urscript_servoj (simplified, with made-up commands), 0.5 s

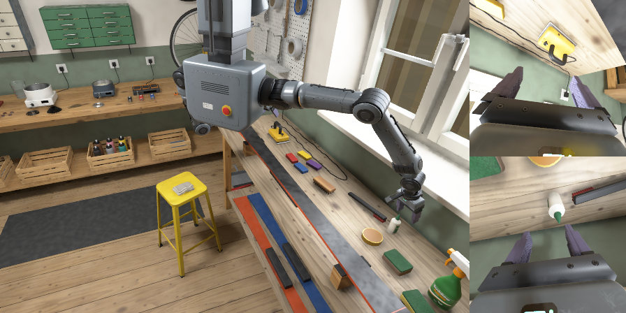R joints 45 108 -114 75 -8 19 119, 98 -829 1016, 22 -20 -96, 66 75 0, 66. L joints 16 7 -43 115 13 -85 20, 504 -11 1134, 61 -22 -77, 25 96 -7, 94. Torso joints 692. Base. Camera -1000 -609 1877, 72 41 -56, 49 -87 0
right: servoj([0.7918, 1.8819, -1.9913, 1.3093, -0.1421, 0.3268, 2.0700])
right: rq_move(75)
left: servoj([0.2706, 0.1240, -0.7545, 2.0014, 0.2286, -1.4750, 0.3470])
left: rq_move(0)
set_torso([0.692])
set_base([0.000, 0.000, 0.0000])

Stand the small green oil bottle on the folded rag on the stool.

right: servoj([0.8087, 1.7838, -2.0802, 1.3077, -0.0631, 0.2449, 2.1389])
right: rq_move(86)
